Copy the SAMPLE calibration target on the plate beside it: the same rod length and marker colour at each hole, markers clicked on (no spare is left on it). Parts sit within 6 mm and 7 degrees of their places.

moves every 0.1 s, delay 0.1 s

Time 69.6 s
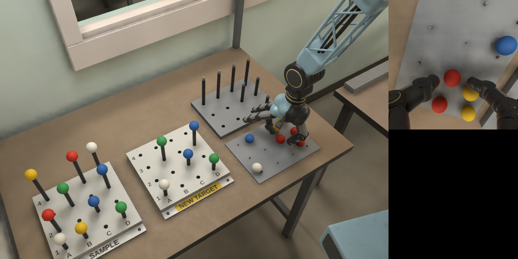C550 R569728439495600504421494562044t500465676i530625657m500533678r470625657e601554398

Rt500509500m500492500
R500502500t500505500m500491500
Rt500505500m500496500
Rt500501500m500499500
Rt500511497i500497503m500485495r500498502
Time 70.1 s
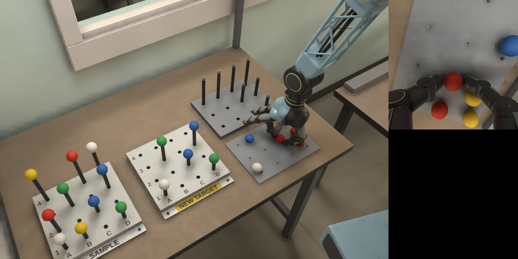C550 R569730439495600504422494562029t500472676i530625657m500525678r470625657e600556399

Rt500520492i500493506m500470487r500494505
Rt500526489i500493506m500463482r500492506
R500499500t500522491i500492506m500469486r500492506
R500492500t500521492i500492506r500492506
R499484500i500492506m500470487r500492505
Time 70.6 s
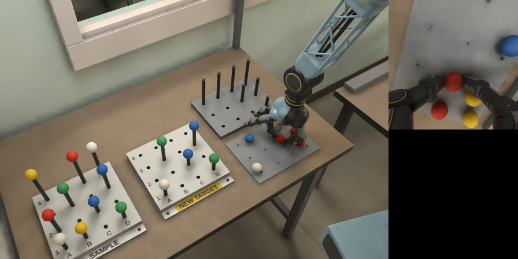C550 R569730440495600504422494562024t500475675i530617663m500523677r470616664e600556399

R497470502500505500500t500520492i500492505r500492505
R493459506500510499500t500519493i500492505m500471488r500492505
R485454511500514499500i500492505r500492505
R476456516500517500500i500492505m500472488r500492505
R470462521499518500500r500492504
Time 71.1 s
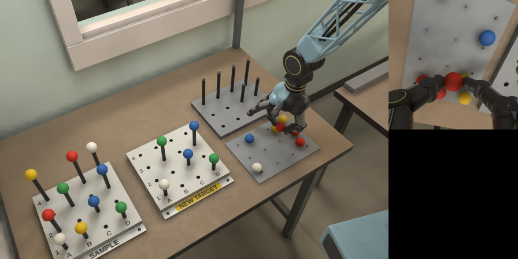C550 R566714442496600505430494572024t500475675i530605672m500523677r470604672e602546389

R467468523499519500500
R465473524500519500500
R464477525500518499500r500497501
R463481525500518499500
R462484526501519500500
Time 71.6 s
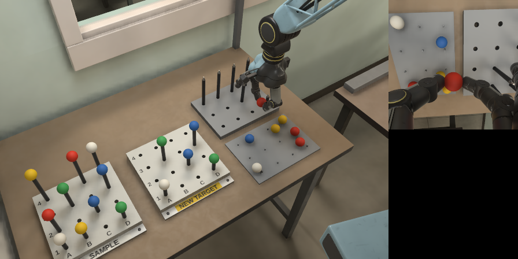C550 R549697453498600505459495591024t500475675i530599675m500523677r470596676e593545383

R462486526501519500500
R461486527501518500500
R460489528500518500500
R458490529501518500500
R458492529501518500500
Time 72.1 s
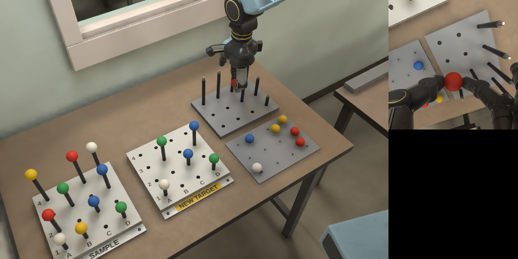C550 R528689467500600505492495600024t500475675i530599675m500523677r470594676e579553385

R458493529501517500500
R462495526501514500500
R469497522501510500500
R479498514501507501500
R488499509501504501500
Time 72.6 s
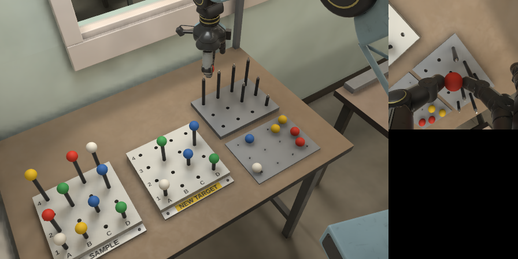C550 R508686481502600505519494598024t500475675i530599675m500523677r470594676e565567391

R495499504
R498500501
hold
hold
R500504500
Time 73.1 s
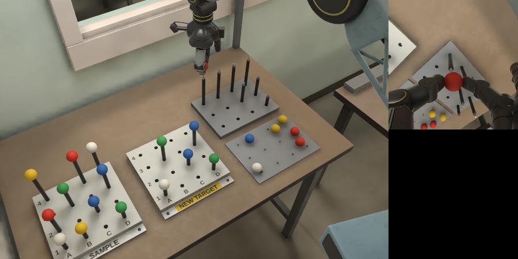C550 R504686484501600506523494597024t500475675i530599675m500523677r470594676e563570393

R500510499
R500515499
R500515499
R501511499
R501508499
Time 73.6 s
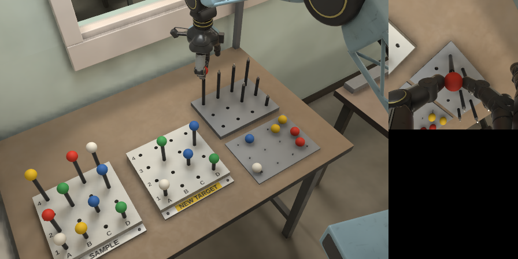C550 R504691483501600506523494597024t500475675i530599675m500523677r470594676e562572394

R500507500
R500507500
hold
hold
hold
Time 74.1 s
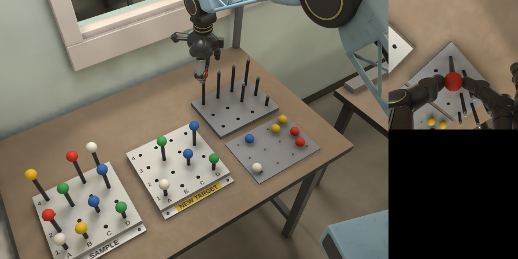C550 R504695483501600506523494597024t500475675i530599675m500523677r470594676e562573394

hold
R500504500
R500507500
R500508500
R501505500
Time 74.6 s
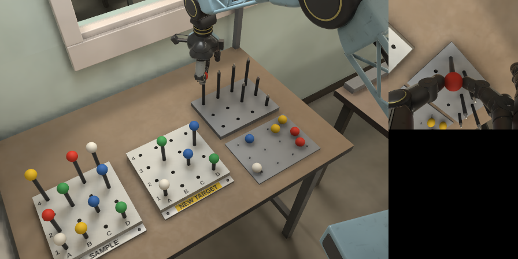C550 R504697483501600506523494597024t500475675i530599675m500523677r470594676e561574395

R501504499
R500503500
R500497500
R500488500500501500500
R498472497500503500500
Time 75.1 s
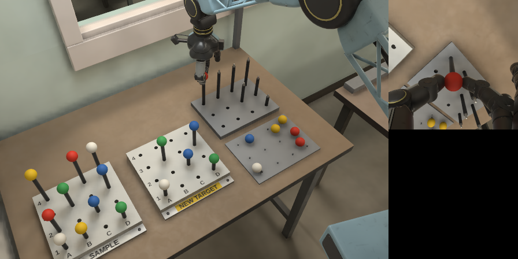C550 R504696483501600506523494597024t500475675i530599675m500523677r470594676e561574395

R494460491500506500500
R485463477500511500500
R477475465500515499500
R473486460500518499500
R473492460500519499500
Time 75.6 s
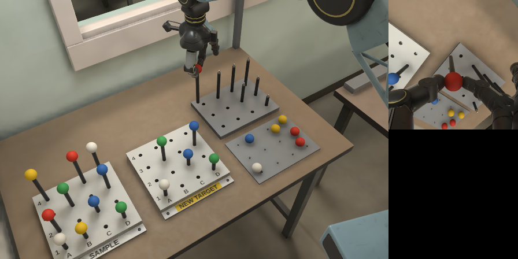C550 R497680472502600506540494591024t500475675i530599675m500523677r470594676e560566385

R475495461499519500500
R474497460499518500500
R474499460500518499500
R473499459500518499500
R476500463500515500500
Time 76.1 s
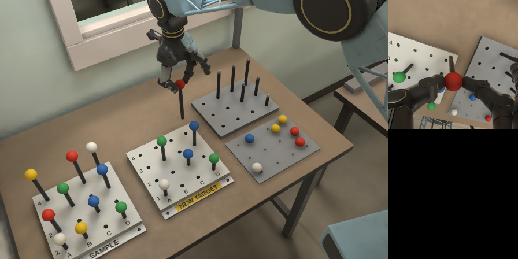C550 R484679451504600504569494572024t500475675i530599675m500523677r470594676e552563371

R481500470500512500500
R487500479500508500500
R491500487500504500500
R496500494
R499500498499500500500
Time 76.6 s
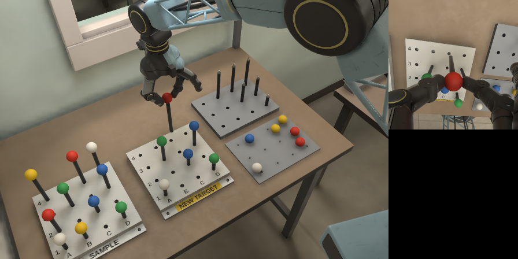C550 R475679439505600504580494560024t500475675i530599675m500523677r470594676e547562363

hold
hold
hold
R501504500
R500510500501500501500
R500516500
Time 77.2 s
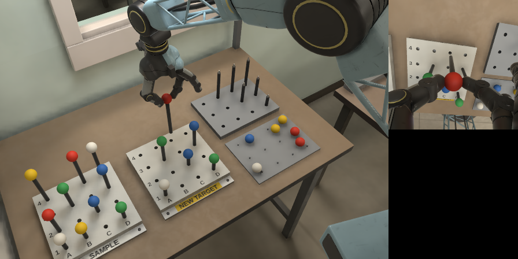C550 R475679438505600503580494560024t500475675i530599675m500523677r470594676e547563363

R500519500
R501518500500500501500
R501515500
R501509500
R500507500
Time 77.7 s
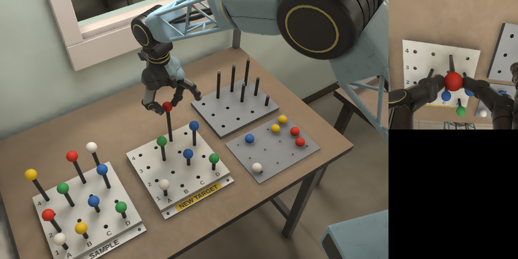C550 R475688438503600504580495560024t500475675i530599675m500523677r470594676e545565364

R500507500
R500506500
R500504500
hold
hold
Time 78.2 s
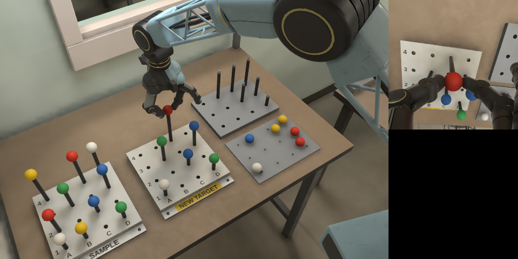C550 R475692438503600504580495560024t500475675i530599675m500523677r470594676e544567365

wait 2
R501504500
R501508500t500514495m500479492
R500508500t500505499m500493498
R500505500t500499500m500500501
Rm500501500
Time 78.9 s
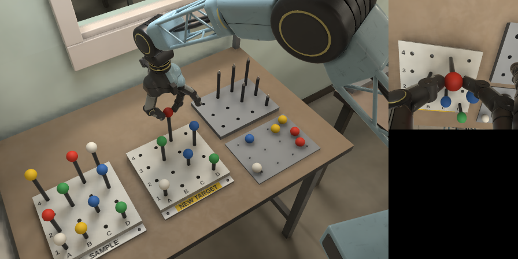C550 R475694438503600504580495560025t500475675i530599675m500523677r470594676e544568365

Rt500499500
Rm500500499
Rt500497500m500502500
Rt500494500i500508495m500505500r500510495
Rt500493500i500514491m500506500r500517491
Rt500496500i500519487m500504500r500517490
